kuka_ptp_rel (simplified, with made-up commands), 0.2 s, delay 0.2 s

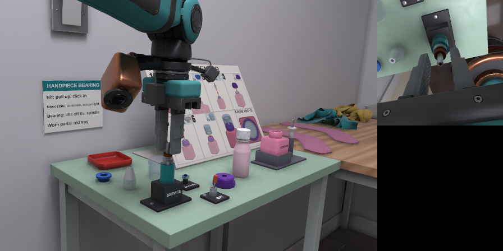R joints -3 4 94 0 82 -157, 702 36 112, 0 0 -100, -34 -94 0, 28. Camera 176 -261 267, 88 43 -19, 45 -89 5

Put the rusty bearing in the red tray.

PTP_REL {A1 -0.05, A2 0.02, A3 0.04, A4 0.00, A5 -0.06, A6 0.05}
